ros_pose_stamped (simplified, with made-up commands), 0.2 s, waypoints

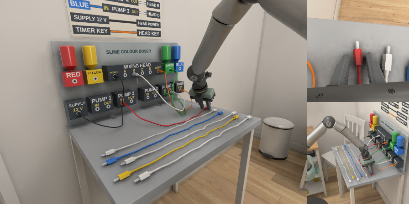R 597 -270 16, 10 -53 -84, -98 -19 0, 26. Camera 127 422 287, 76 -58 -28, -61 -79 -4
pose: {position: {x: 0.5970, y: -0.2700, z: 0.0159}, orientation: {x: 0.740, y: -0.610, z: 0.218, w: 0.181}}
gripper: {position: 0.0265}

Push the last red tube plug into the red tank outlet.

pose: {position: {x: 0.5970, y: -0.2698, z: 0.0159}, orientation: {x: 0.740, y: -0.610, z: 0.218, w: 0.181}}
gripper: {position: 0.0005}
